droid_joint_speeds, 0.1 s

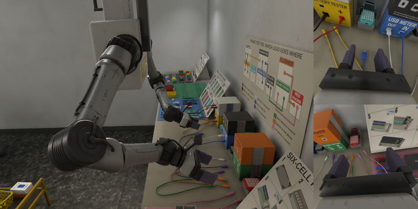R joints -27 68 -30 128 -45 -47 -78, 333 -361 178, 90 0 -44, 0 -100 0, 94. L joints 10 43 -77 111 -48 -69 -79, 350 191 70, 90 3 -44, 4 -100 0, 50. Torso joints 528. Base. Camera 219 -995 681, -8 93 -37, 100 6 -6

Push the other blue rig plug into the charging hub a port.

[-0.01, 0.02, 0.01, 0.00, 0.00, 0.00, 0.01, 0.00, 0.01, -0.18, 0.03, -0.30, -0.03, 0.05, 0.11, 0.74, -0.001, 0.000, 0.000, 0.00]
